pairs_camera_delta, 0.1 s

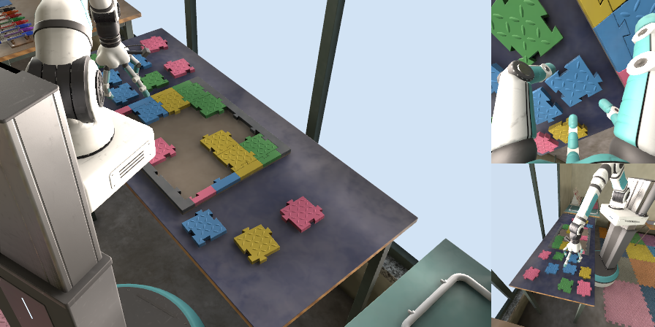R -401 -249 1518, -3 71 70, -78 42 -46, 97, tips 0 -57 147, 112 -37 129, 33 46 146, -33 46 146, -113 -37 129. Base. Camera 938, 3 -71 -70

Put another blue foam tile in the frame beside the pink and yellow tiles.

position x=+0 y=+1 z=+1 grip=+1 thumb thumb_x=+0 thumb_y=+1 thumb_z=+0 index index_x=+0 index_y=+0 index_z=+0 middle middle_x=+0 middle_y=+0 middle_z=+0 ring ring_x=+0 ring_y=+0 ring_z=+0 little little_x=+0 little_y=+0 little_z=+1 | base forward=+0 left=+0 turn_left=+0.0
